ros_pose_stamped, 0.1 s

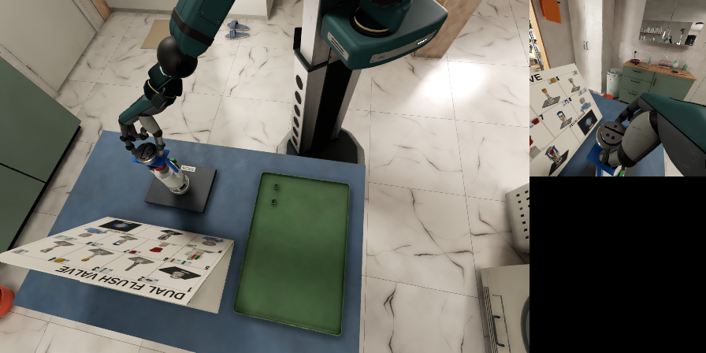R 160 -702 1085, 48 -30 -83, -52 -85 1, 34, tips 14 11 124, 15 77 126, 7 44 68. Base. Camera 562 -524 1582, -39 10 -91, 41 91 -7
pose: {position: {x: 0.1598, y: -0.7025, z: 1.0845}, orientation: {x: 0.920, y: -0.257, z: 0.283, w: 0.082}}
gripper: {position: 0.0344}
thumb: {thumb_x: 0.0137, thumb_y: 0.0113, thumb_z: 0.1245}
index: {index_x: 0.0151, index_y: 0.0775, index_z: 0.1256}
middle: {middle_x: 0.0065, middle_y: 0.0439, middle_z: 0.0684}
base: {forward: 0.0000, left: 0.0000, turn_left: 0.000}

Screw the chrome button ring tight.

pose: {position: {x: 0.1590, y: -0.7019, z: 1.0836}, orientation: {x: 0.894, y: -0.286, z: 0.329, w: 0.108}}
gripper: {position: 0.0198}
thumb: {thumb_x: 0.0149, thumb_y: 0.0148, thumb_z: 0.1246}
index: {index_x: 0.0155, index_y: 0.0731, index_z: 0.1247}
middle: {middle_x: 0.0065, middle_y: 0.0439, middle_z: 0.0688}
